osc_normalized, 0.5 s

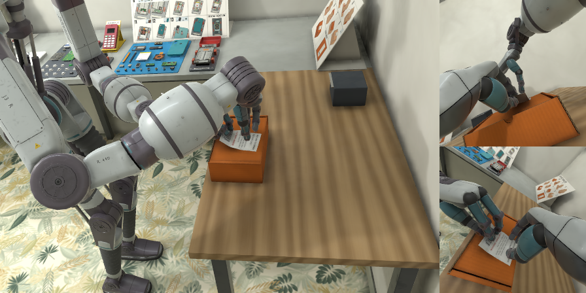R 604 -77 871, 0 -2 -100, 11 99 -2, 25, tips 21 35 153, 30 80 155, 6 80 155. L 534 -70 859, 84 -19 -52, -52 0 -85, 0, tips 22 -48 152, 30 -63 154, 6 -66 154. Base. Camera 718 -963 1531, -18 76 -62, 98 13 -11

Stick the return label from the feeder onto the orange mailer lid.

[0.000, 0.003, -0.177, 0.000, 0.000, 0.000, 0.58, 0.000, 0.000, 0.000, 0.000, 0.000, 0.000, 0.000, 0.000, 0.000, 0.001, 0.002, -0.008, 0.000, 0.000, 0.000, 1.00, 0.000, 0.000, 0.000, 0.000, 0.000, 0.000, 0.000, 0.000, 0.000, 0.000, 0.000, 0.000]
